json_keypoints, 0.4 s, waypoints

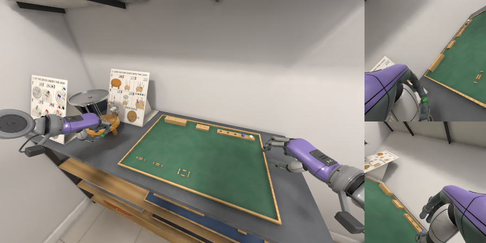R 535 -109 113, 44 43 -79, 57 54 62, 26, tips 15 26 124, 24 67 125, 6 68 125, -10 40 66. L 366 470 108, 35 7 -93, -90 30 -31, 4, tips 17 -33 106, 19 -59 107, 7 -45 65, -10 -42 58. Base. Head 26 36. Camera 180 38 431, 73 35 -58, 43 -90 0
{"right": {"points": [482.2, -160.4, 207.1, 522.5, -121.1, 98.7, 548.4, -96.2, 127.0], "thumb": [14.8, 26.4, 124.4], "index": [23.6, 66.6, 124.9], "middle": [5.9, 67.6, 124.7], "ring": [-9.8, 40.4, 65.9]}, "left": {"points": [324.5, 460.8, 220.3, 355.4, 473.4, 104.4, 377.0, 466.2, 111.9], "thumb": [17.0, -33.0, 106.3], "index": [18.5, -59.3, 107.4], "middle": [6.6, -44.7, 64.6], "ring": [-9.7, -41.9, 57.5]}, "base": [0.0, 0.0, 0.000], "head": [0.448, 0.620]}

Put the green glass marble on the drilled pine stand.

{"right": {"points": [482.1, -160.0, 207.4, 522.5, -120.8, 99.1, 548.3, -96.0, 127.2], "thumb": [15.2, 26.3, 123.9], "index": [23.6, 66.8, 125.0], "middle": [5.9, 67.8, 124.8], "ring": [-9.8, 40.3, 66.6]}, "left": {"points": [278.1, 586.1, 209.7, 315.4, 598.0, 95.8, 333.4, 591.6, 102.8], "thumb": [17.6, -35.2, 104.9], "index": [19.2, -55.9, 106.0], "middle": [6.6, -44.7, 64.5], "ring": [-9.7, -41.5, 57.9]}, "base": [0.0, 0.2, 0.000], "head": [0.446, 0.620]}
